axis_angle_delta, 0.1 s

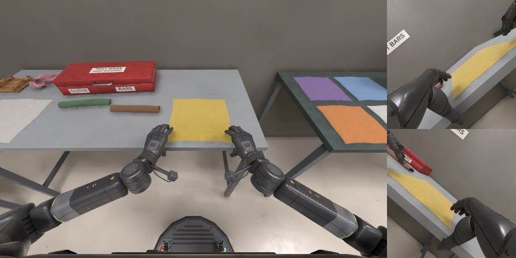R 428 -157 885, 58 11 -81, 79 19 59, 87, tips 18 -7 124, 21 95 126, 4 94 126, -12 95 122, -28 94 107. L 431 112 886, 58 -11 -80, -78 19 -59, 96, tips 12 10 123, 21 -105 124, 4 -106 125, -13 -107 122, -28 -104 102. Base. Head 0 49. Camera 76 0 1396, 64 0 -77, 0 -100 0

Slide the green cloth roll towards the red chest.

right position: 0.6 0.0 -0.4; rotation: 0.95 -0.20 -0.26 0.5; gripper: 8.2; thumb: 0.2 0.1 -0.2; index: 0.0 -0.9 -0.2; middle: 0.0 -0.9 -0.1; ring: 0.0 -0.8 -0.1; little: -0.1 -0.4 0.1
left position: 0.6 0.0 -0.6; rotation: -0.85 0.33 0.41 0.8; thumb: 1.2 2.1 -1.0; index: 0.0 0.0 0.0; middle: 0.0 0.0 0.0; ring: 0.0 0.0 0.0; little: 0.0 0.0 0.1
base: 0.1 0.0 0.0
